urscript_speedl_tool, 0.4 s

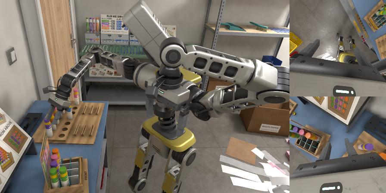R -426 659 871, -36 82 -45, -78 1 63, 44. L 76 372 508, 0 100 0, -67 0 74, 110. Base. Camera 865, 3 50 87, 100 -6 0

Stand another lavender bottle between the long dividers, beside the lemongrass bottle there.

speedl(in_tool([-0.073, 0.213, -0.027, -0.07, 0.01, 0.08]), a=5) # right
rq_move(154) # right
speedl(in_tool([0.000, 0.000, 0.000, 0.00, 0.00, 0.00]), a=5) # left
rq_move(0) # left
set_base([0.000, 0.000, 0.000])
